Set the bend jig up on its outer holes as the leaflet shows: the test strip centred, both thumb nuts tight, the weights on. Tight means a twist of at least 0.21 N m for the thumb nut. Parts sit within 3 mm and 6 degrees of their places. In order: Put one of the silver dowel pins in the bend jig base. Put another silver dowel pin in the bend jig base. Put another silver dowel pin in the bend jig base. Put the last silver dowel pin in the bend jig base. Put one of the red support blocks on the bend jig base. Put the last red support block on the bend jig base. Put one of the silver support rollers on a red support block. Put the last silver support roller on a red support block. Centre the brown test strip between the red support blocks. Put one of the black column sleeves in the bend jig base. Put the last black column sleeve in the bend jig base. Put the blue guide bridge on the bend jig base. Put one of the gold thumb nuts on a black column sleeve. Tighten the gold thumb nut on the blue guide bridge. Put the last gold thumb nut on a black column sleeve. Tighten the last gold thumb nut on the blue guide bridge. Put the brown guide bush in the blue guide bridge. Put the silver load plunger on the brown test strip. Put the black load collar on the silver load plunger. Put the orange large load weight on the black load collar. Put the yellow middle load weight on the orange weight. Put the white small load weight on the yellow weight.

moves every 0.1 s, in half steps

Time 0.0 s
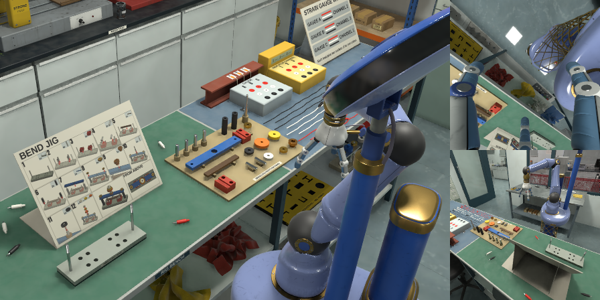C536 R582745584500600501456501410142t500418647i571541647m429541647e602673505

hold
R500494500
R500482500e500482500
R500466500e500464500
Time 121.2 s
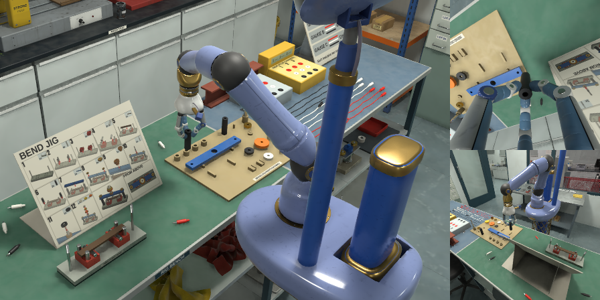C536 R477757629500600501400500507015t500485647i514509646m487508646e508664562

R442494388500464498500t500513493i486490491m514490491
R444494388498464500500t500512494i488491493m512491493e518488443
R442494388498466500500
R442494388498468500500i488492493
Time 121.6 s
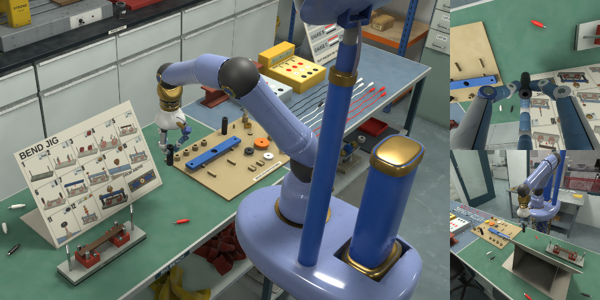C536 R465756605500600501402500481016t500484647i515509646m487508646e513660549

R442494388498470500500m512491493
R444494388498472500500e506504454
R442494388498474500500i487491493
R442494388500476500500i488491493
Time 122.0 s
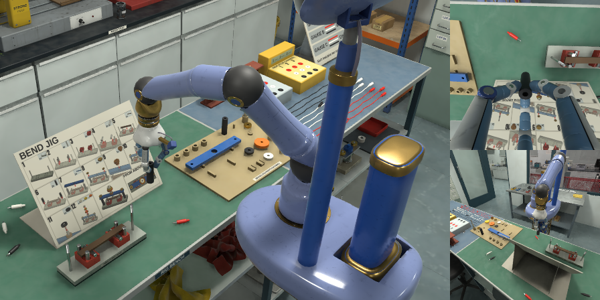C536 R452755580500600501408500462016t500484647i515509646m487508646e515660539

R446494395500478500500
R452496404498482500500t500514493i486490491m514490491e492518465
R466510430498488500500t500515492i484489490m516489490
R478522458498492500500t500516491i483488489m517488489
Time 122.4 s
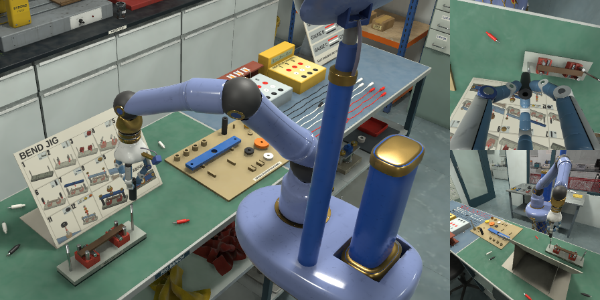C536 R443756562501600501413501451016t500485647i515509646m487508646e513664531

R492516483t500516492
R498504498
R500500500
Rt500511495i489492494m511491494
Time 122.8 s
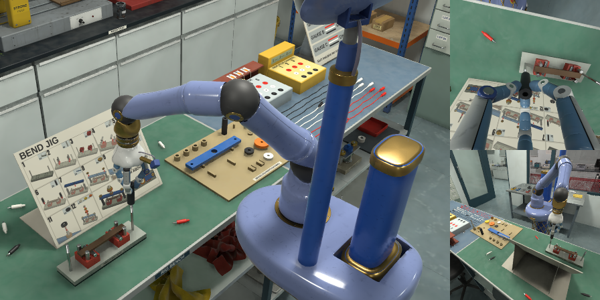C536 R442757561500600500413500450015t500485647i515508646m487508646e512665531

hold
hold
hold
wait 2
R500504502502500500500
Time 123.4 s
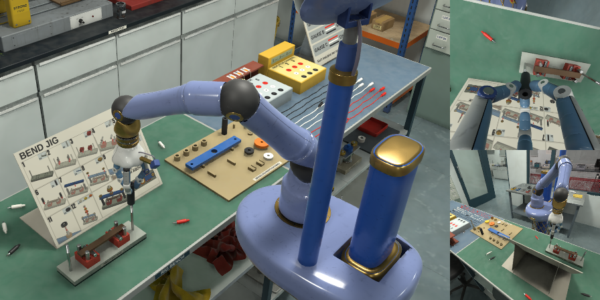C536 R442757561500600500413500450016t500484647i515509646m487507646e512665531

R500510502
R502512502502500502500
R502514500
R502520500
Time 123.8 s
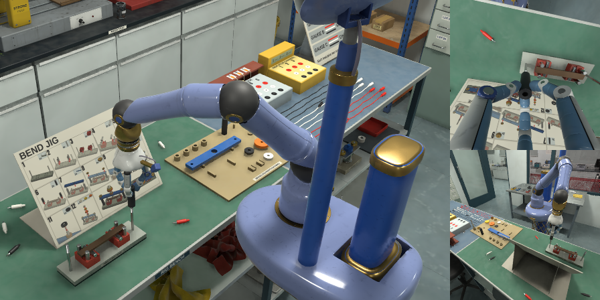C536 R443760561500600501413500450016t500484647i515509646m487507646e512666530

R500528500
R500540500
R500550500
R500558500t500513494i488490493m513491493e478528493
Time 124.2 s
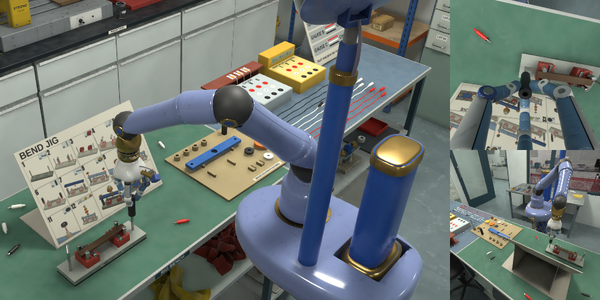C536 R443769561500600501413501450016t500484647i515509646m487507647e509669530

R500558500t500514493i486489491m515490491
R502554500t500516492i484488490m516489490
R502548500i483488489m517488489
R500536500500500500500
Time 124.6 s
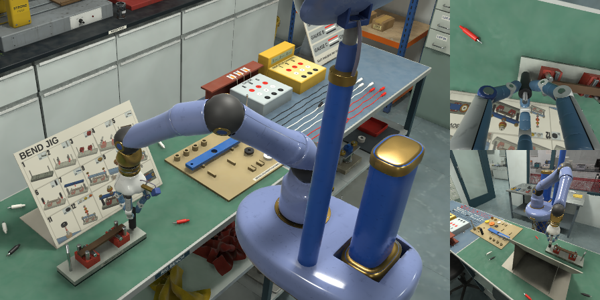C536 R443782561500600501413501451015t500484647i515508646m487507646e505674529

R502526500
R502512500t500514493i486490492m514490492
Rt500512495i489491494m511492494
Rt500514493i487490492m513490492
Rt500515492i485489491m515489490
Rt500517491i483488489m517488489
hold
Rt500516492
Ri484488490
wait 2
Rt500508496i492494495m509494495
Rt500501500i499500500m501500500
Rt500499500i501500500m499500500
Rt500498500i501501500m499500500
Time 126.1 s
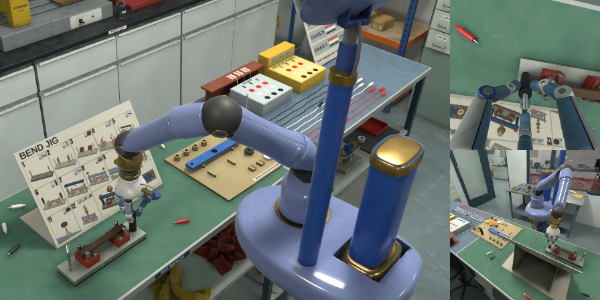C536 R443784561500600501413501450018t500483647i515509646m486508647e503676529

Ri502501500m499500500
Rt500498500i502501500m498501500
Rt500491499i508504500m491505499
Rt500490500m489506499
Rm492505500
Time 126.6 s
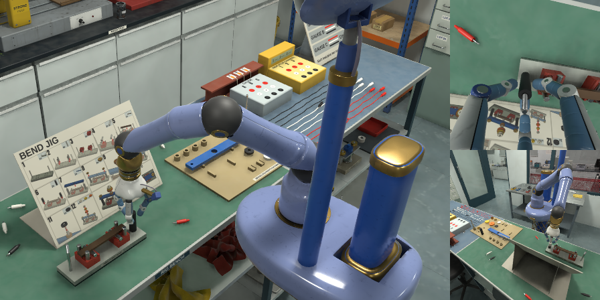C536 R443784561500600501413501450029t500477647i520512646m481511647e503676529

Rt500497500m497502500
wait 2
R500500500
hold
R500486500
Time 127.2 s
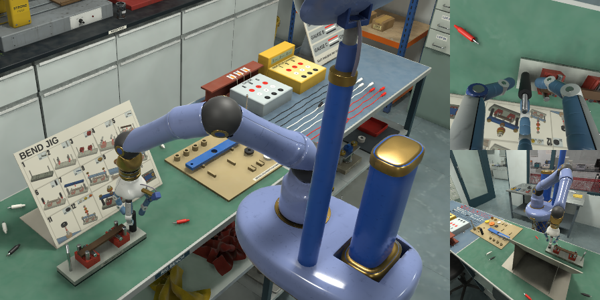C536 R443784561500600501413501451040t500472647i524514646m476514646e503676529

R500460500
R503432505e524472499
R507412513500504500500
R520424536500510500500
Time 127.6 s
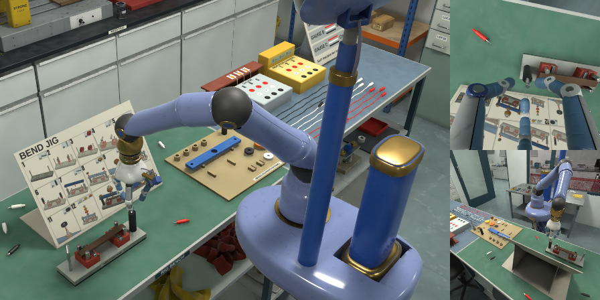C536 R443771562500600501413500451040t500472647i524514646m476514646e508670529

R539458575500520498500
R550488604500528498500e504482536
R553498609500532500500e498488537
R555500607500534500500e495492540
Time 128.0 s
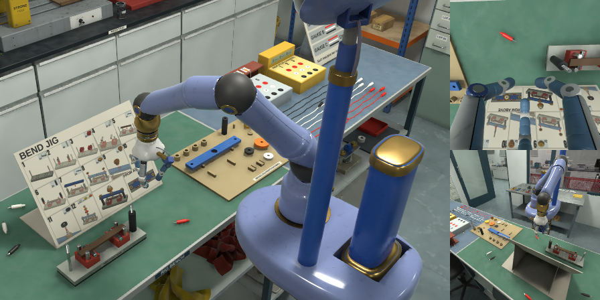C536 R454766584500600501404500471040t500472647i524514646m476514646e511665537

R557498606500534500500e491494543
R551500599500528500500e491498541
R544500584502520500500
R532500558502512500500
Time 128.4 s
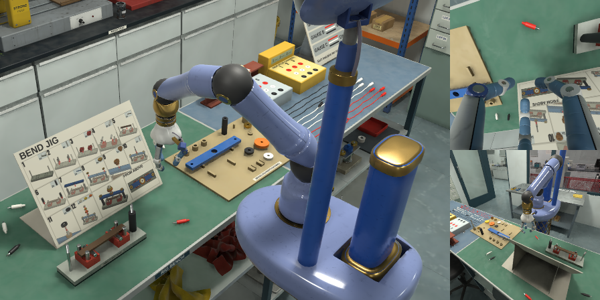C536 R464766602500600501401500489040t500472647i524514646m476514646e509664546

R514498526
hold
hold
R500500500
